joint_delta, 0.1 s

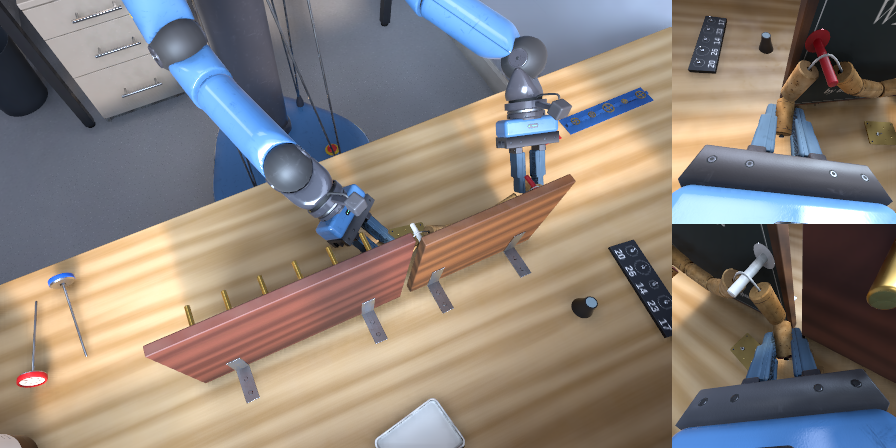R joints -6 10 81 25 -46 146, 649 -89 88, 68 38 -63, 49 -87 1, 23. L joints 8 19 69 37 -48 130, 698 206 89, 70 -35 -62, -45 -89 0, 23. Torso joints 656. Base. Camera 880 -308 811, -39 22 -89, 55 83 -4

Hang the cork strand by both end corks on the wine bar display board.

R500501499500501500515 L501501498501500498515 B500500500
